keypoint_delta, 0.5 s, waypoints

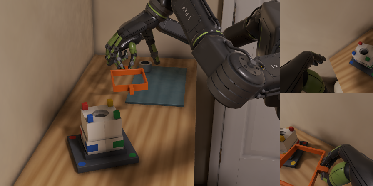R -51 637 1547, 6 86 -51, -99 -2 -14, 9, tips 15 33 124, 23 57 125, 6 57 125, -11 43 56, -22 42 51. L -13 414 1062, 0 100 0, 99 0 -12, 96, tips 15 12 123, 21 -106 124, 4 -106 125, -13 -107 122, -28 -104 102. Base. Camera 823, 0 43 90, 100 0 0

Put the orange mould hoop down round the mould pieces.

R415449336506493493524493490t501519493i499490497m499491496r500500500l500500500 L500500499 B500500500
